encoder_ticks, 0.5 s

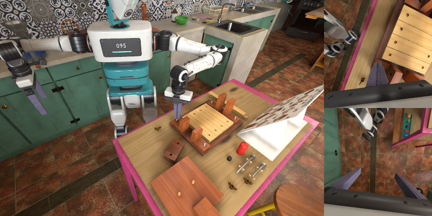R joints 103 85 -88 121 -81 102 -77, 341 -390 175, 0 0 -100, 92 40 0, 128. L joints 83 61 -85 119 84 -92 29, 397 276 78, 2 5 -100, 48 87 5, 3. Torso joints 383. Base. Camera 970 121 678, -73 9 -68, 11 99 1
3221,3020,1043,3425,1121,3210,1172,128,2988,2746,1077,3401,3000,1000,2373,3,383,0,0,2048

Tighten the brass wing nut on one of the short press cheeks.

3219,3021,1043,3426,1121,3208,1172,128,2981,2741,1081,3403,3007,1006,2093,0,383,0,0,2048
